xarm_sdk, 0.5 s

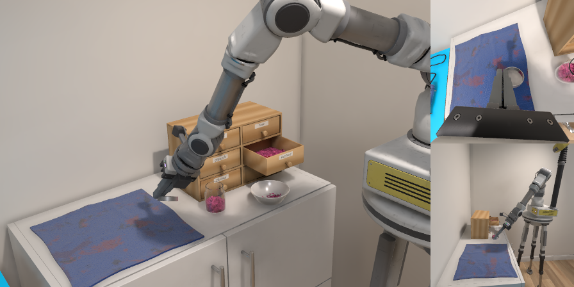R 506 390 98, 65 16 -75, -19 -91 -36, 1. Camera -444 902 662, 75 -54 -38, -60 -80 -5
arm.set_servo_cartesian([505.9, 389.9, 98.4, -154.4, -34.2, -27.0])
arm.set_gripper_position(11)

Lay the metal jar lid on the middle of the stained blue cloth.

arm.set_servo_cartesian([559.6, 480.3, 56.0, -166.1, -55.7, -15.7])
arm.set_gripper_position(0)
